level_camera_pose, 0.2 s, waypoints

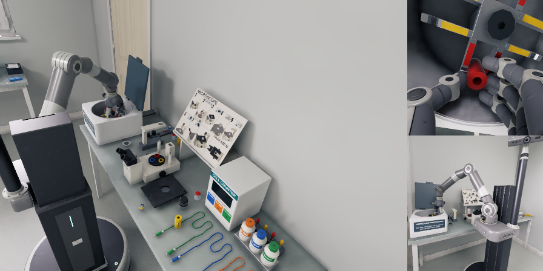R -499 909 1470, 5 100 8, 58 -9 81, 26, tips 0 -23 176, 30 19 177, 0 26 179, -30 19 177. Base. Camera 1844, 7 56 83, 99 -12 0
R375727617505600508558491581026t500500500i500500500m500500500r500500500 B500500500

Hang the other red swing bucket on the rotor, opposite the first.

R375727617505600508558491581012t500501499i500501500m500497499r500501500
